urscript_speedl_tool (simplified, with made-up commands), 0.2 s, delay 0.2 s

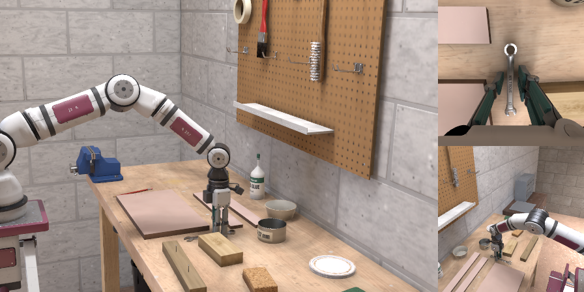R 6 678 1635, 0 100 -1, 39 -1 -92, 28. Camera 697, 0 24 97, 100 -1 0

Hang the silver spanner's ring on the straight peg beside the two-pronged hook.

speedl(in_tool([0.000, 0.000, -0.003, 0.00, 0.00, 0.00]), a=5)
rq_move(255)
